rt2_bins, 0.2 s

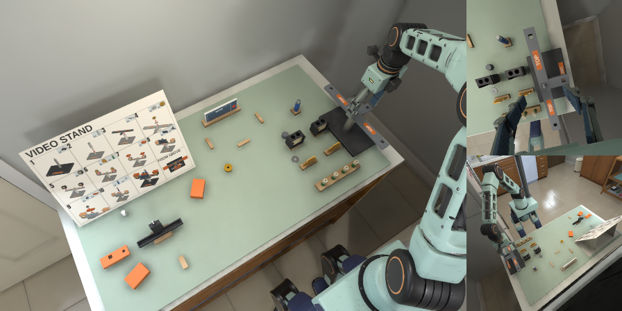R 467 -321 183, 1 1 -100, -2 -100 -1, 90. Base. Camera 169 357 987, 40 -25 -88, -52 -85 0

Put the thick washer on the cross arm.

0 120 169 124 127 128 128 124 128 128 128
